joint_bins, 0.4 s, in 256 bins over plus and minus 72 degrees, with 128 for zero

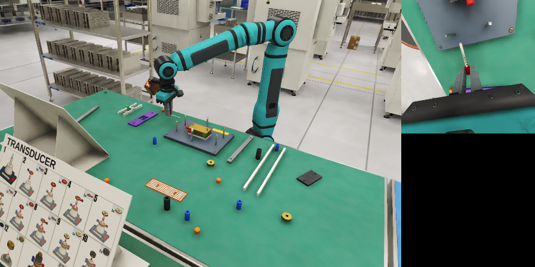R joints 61 -5 115 -6 75 52, 290 -454 868, -13 4 -99, 93 -35 -13, 11. Camera 1453 -149 1460, -86 -11 -50, -16 99 6

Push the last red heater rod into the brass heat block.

122 126 133 128 126 134 0
